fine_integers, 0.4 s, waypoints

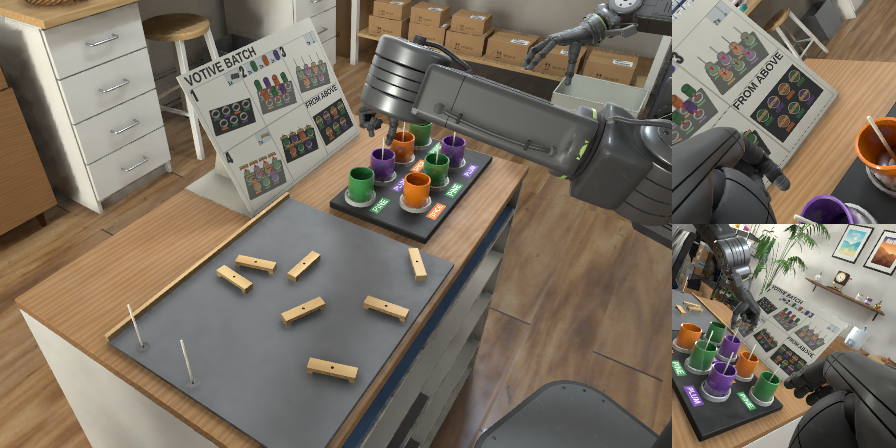R 520 -257 187, -3 44 -90, 59 73 34, 81, tips 13 -10 103, 18 89 104, 3 90 105, -11 90 102, -24 88 86. L 615 151 116, 0 0 -100, -99 -11 0, 21, tips 13 -16 104, 12 -63 106, 6 -36 62, -8 -34 55, -18 -33 50. Base. Camera -129 807 662, 63 -46 -62, -59 -81 1
51973,-25674,18662,-8929,-27638,-6287,8060,1255,-1036,10329,1770,8900,10427,333,8963,10528,-1052,8991,10217,-2364,8785,8575,61452,15083,11624,-23350,21007,69,2126,1252,-1569,10447,1240,-6274,10560,554,-3636,6199,-812,-3353,5493,-1760,-3304,4972,0,0,0

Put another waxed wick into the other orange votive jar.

51948,-25646,18659,-8931,-27643,-6276,8060,1252,-1034,10329,1776,8898,10428,330,8961,10529,-1056,8989,10218,-2368,8783,8577,60199,18463,15624,-23366,20909,104,2110,1262,-1522,10438,1235,-6332,10565,550,-3630,6165,-815,-3357,5484,-1753,-3299,4990,38,-21,-3
